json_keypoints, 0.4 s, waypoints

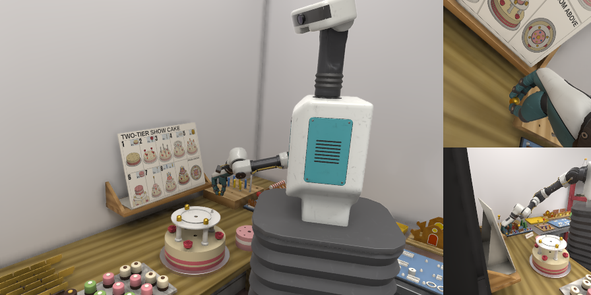R 383 -573 110, -4 -10 -99, 86 -52 2, 9, tips 15 34 124, 24 56 125, 6 59 125, -10 40 58, -21 40 53. Base. Camera 69 837 691, 21 -95 -25, -97 -23 4
{"arm": {"points": [388.1, -560.2, 229.2, 371.0, -565.2, 109.6, 395.5, -580.0, 110.2], "thumb": [14.6, 34.0, 124.1], "index": [23.9, 56.0, 125.4], "middle": [6.1, 59.3, 124.9], "ring": [-9.7, 40.3, 58.2], "little": [-21.5, 40.4, 52.9]}, "base": [0.0, 0.0, 0.000]}

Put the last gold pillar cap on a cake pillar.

{"arm": {"points": [402.8, -494.3, 247.3, 387.2, -504.9, 128.4, 406.7, -509.2, 127.9], "thumb": [15.7, 44.4, 121.0], "index": [22.1, 49.3, 122.6], "middle": [6.0, 54.1, 122.7], "ring": [-10.1, 41.3, 57.0], "little": [-21.4, 41.2, 51.4]}, "base": [0.1, 0.1, 0.000]}
